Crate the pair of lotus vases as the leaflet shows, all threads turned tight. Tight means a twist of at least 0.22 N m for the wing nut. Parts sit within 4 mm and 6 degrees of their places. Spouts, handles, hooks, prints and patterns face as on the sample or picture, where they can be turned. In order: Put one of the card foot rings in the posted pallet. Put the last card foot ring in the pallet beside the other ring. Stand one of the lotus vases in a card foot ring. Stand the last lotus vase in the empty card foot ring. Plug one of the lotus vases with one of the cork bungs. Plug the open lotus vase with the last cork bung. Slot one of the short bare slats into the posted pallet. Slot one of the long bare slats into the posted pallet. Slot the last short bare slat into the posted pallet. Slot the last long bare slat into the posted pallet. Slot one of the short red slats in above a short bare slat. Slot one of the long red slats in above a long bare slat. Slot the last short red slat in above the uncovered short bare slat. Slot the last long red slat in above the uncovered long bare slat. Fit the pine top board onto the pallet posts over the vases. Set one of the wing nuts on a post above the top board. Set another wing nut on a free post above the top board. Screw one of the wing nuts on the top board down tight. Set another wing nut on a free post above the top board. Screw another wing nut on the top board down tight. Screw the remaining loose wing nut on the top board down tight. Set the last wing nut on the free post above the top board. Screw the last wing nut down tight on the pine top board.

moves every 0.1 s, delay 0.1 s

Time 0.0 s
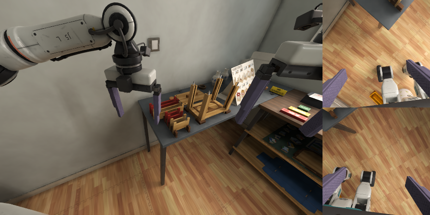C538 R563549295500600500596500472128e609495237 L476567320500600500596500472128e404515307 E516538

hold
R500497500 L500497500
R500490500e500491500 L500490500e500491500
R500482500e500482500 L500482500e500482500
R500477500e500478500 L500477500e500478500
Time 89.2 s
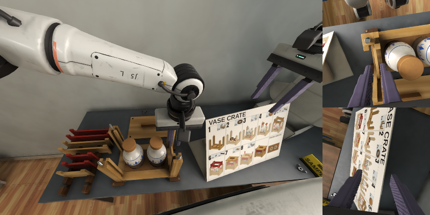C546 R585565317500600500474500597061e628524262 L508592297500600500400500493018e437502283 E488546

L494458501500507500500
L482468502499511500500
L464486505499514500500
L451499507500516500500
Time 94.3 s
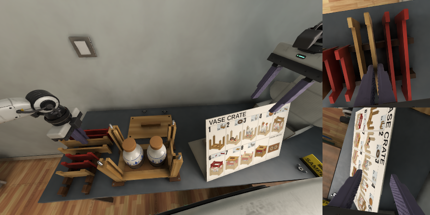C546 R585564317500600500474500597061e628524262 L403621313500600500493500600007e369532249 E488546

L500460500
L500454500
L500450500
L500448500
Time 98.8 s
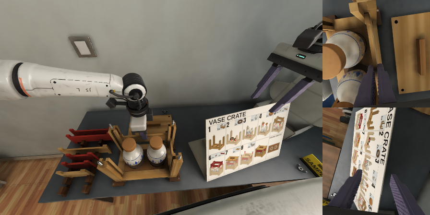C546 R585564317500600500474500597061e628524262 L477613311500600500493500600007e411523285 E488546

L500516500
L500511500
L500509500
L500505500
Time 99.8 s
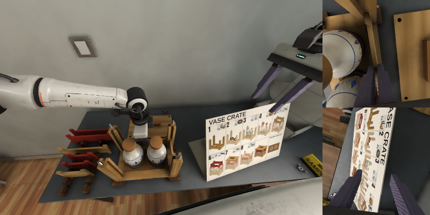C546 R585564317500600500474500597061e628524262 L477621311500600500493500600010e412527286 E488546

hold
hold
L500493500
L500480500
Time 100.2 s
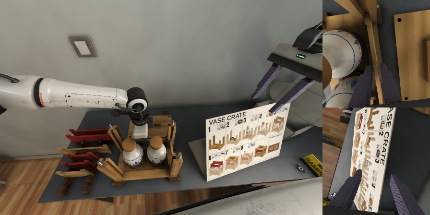C546 R585564317500600500474500597061e628524262 L477620311500600500493500600018e412526285 E488546

L500469500
L500462500
L500458500
L500457500
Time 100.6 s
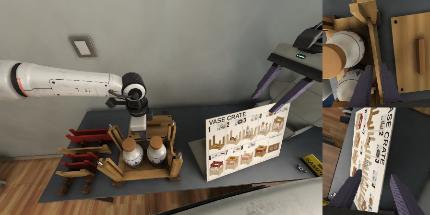C546 R585564317500600500474500597061e628524262 L477604311500600500493500600018e410518283 E488546

L500458500
L500458500e500477493
L500457500
L500455500
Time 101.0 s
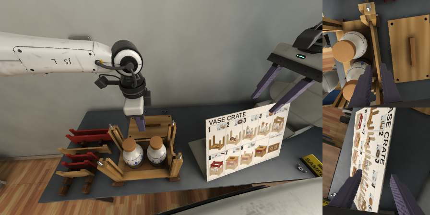C546 R585564317500600500474500597061e628524262 L477586311500600500493500600018e409509280 E488546

L492462496500500500504
L478476490
L466493484
L459508482
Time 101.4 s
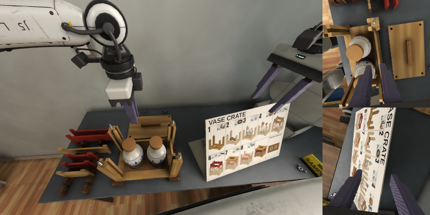C546 R585565317500600500474500597061e628524262 L469574307501600501493499600022e401505274 E488546

L456517481
L456520480e462510473
L456520479
L456519479499500501500
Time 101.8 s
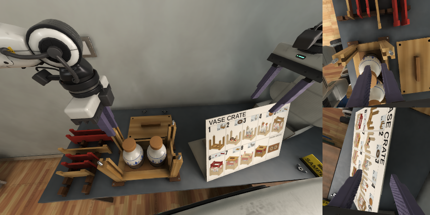C546 R585565317500600500474500597061e628524262 L449582299501600501493499600022e383510262 E488546

L456519480
L456519480
L456519480
L456519480e476517457
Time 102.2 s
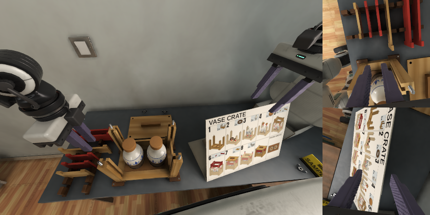C546 R585565317500600500474500597061e628524262 L430591290500600500493500600022e369518245 E488546

L456519480e479517454
L456519480e483519453
L461524482e488519459
L469532486
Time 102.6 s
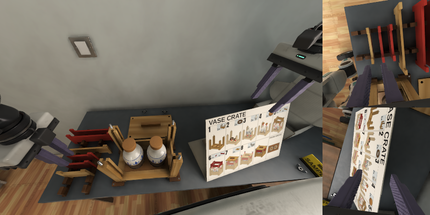C546 R585564317500600500474500597061e628524262 L411600281501600500493500600022e362526225 E488546

L480538491
L491541496
L498536500
L501527501
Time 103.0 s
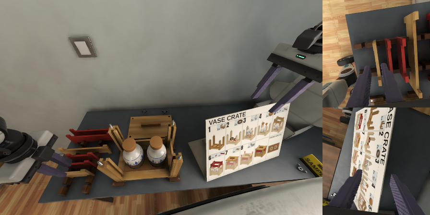C546 R585564317500600500474500597061e628524262 L406617279500600500493500600022e361532222 E488546

L500516500
L500506500
hold
hold
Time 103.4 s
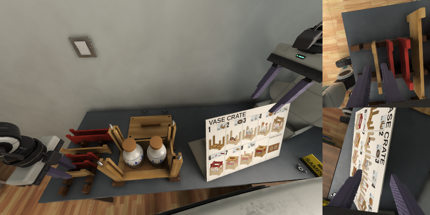C546 R585565317500600500474500597061e628524262 L406621279500600500493500600022e361533223 E488546

L501507501
L501514501
L500515501
L500512501
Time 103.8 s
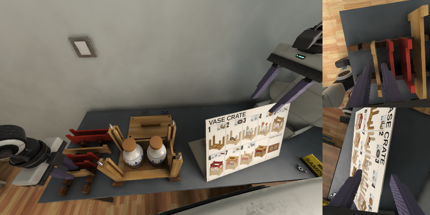C546 R585565317500600500474500597061e628524262 L406626279500600500493500600022e361534225 E488546

L500507500
hold
hold
L500500500500500500478
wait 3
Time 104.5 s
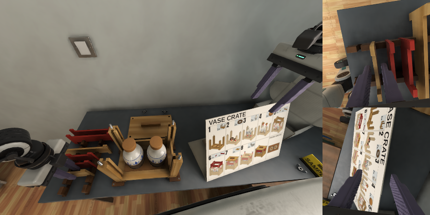C546 R585565317500600500474500597061e628524262 L406628279500600500493500600022e361534225 E488546

hold
hold
hold
hold
L500488500e500494496
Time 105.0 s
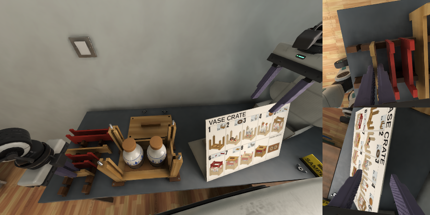C546 R585565317500600500474500597061e628524262 L406628279500600500493500600007e361534225 E488546

L500476500e499492493
L500470500500499500500e499493492
L500468500500496500500e500493493
L500467500500491500500
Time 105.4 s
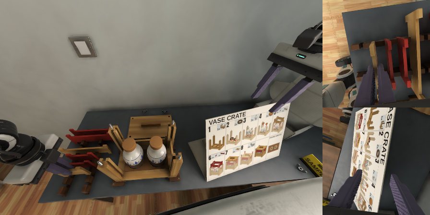C546 R585564317500600500474500597061e628524262 L406615280500600500490500600007e361531222 E488546

L500467500499486500500
L500466500499483500500
L500466500500481500500
L503468501500481500500
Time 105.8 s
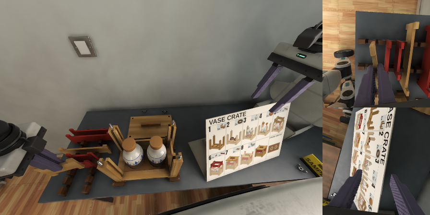C546 R585564317500600500474500597061e628524262 L406600279500600500466500594007e361528219 E488546

L506470502500482500500
L510472504500482500500
L513474505499482500500
L518477506499482500500e504482517
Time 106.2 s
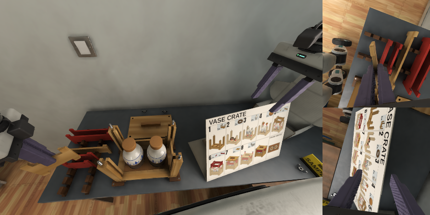C546 R585564317500600500474500597061e628524262 L410587281500600500442500581007e362524224 E488546

L522480507500482500500
L526482509500481500500
L528484509500481500500
L529484510500482499500
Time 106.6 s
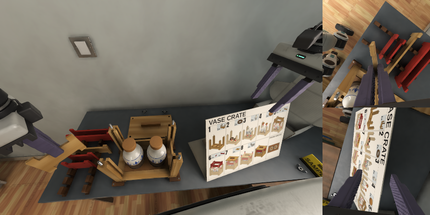C546 R585564317500600500474500597061e628524262 L421579284499600500421500561007e366516234 E488546

L529484510500482499500
L529484510501481500500
L530485509501481500500e518479522
L530485509500482499500e520478521
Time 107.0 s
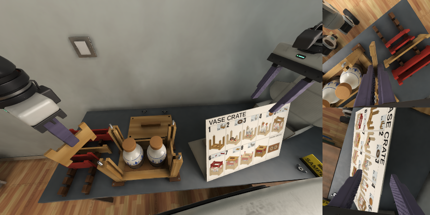C546 R585564317500600500474500597061e628524262 L434572288500600500407499537007e373507245 E488546

L529484510500482499500
L528484510500481500500
L527488509500482500500
L519499506500483500500
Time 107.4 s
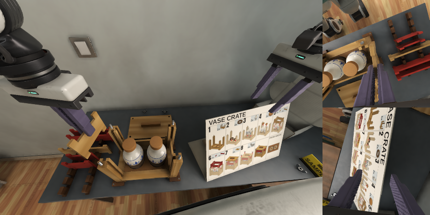C546 R585565317500600500474500597061e628524262 L447566293500600500400500510007e383499254 E488546

L510511503500485499500
L503518501501490499500
L501519500501495500500
L500512500500498500500
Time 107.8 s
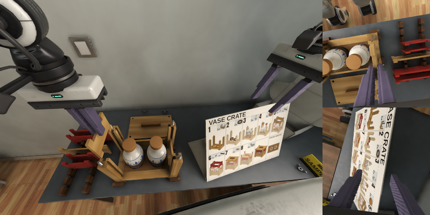C546 R585565317500600500474500597061e628524262 L450573293500600500400500493007e384500257 E488546

hold
hold
hold
L500502501
L500505502
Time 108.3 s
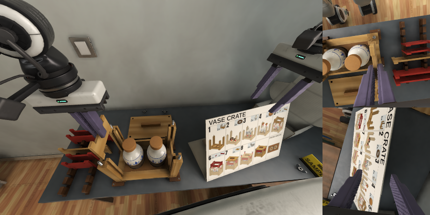C546 R585565317500600500474500597061e628524262 L449574293500600500400500493007e384501257 E488546

L500508501
L500509500
L500509499
L500511500
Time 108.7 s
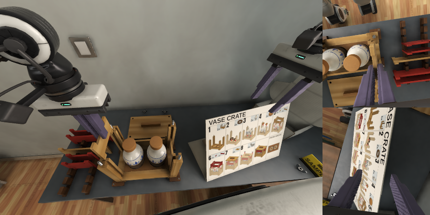C546 R585565317500600500474500597061e628524262 L449577294500600500400500493007e384502258 E488546

L500518500e502504504
L500526500
L500531500
L500534500
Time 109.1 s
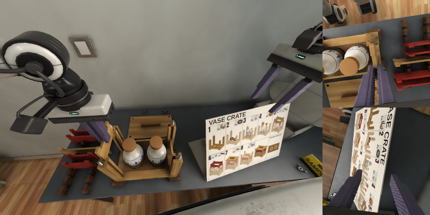C546 R585565317500600500474500597061e628524262 L449586294500600500400500493007e384506260 E488546

L500536500
L500536500
L500535500
L500535500e505514510
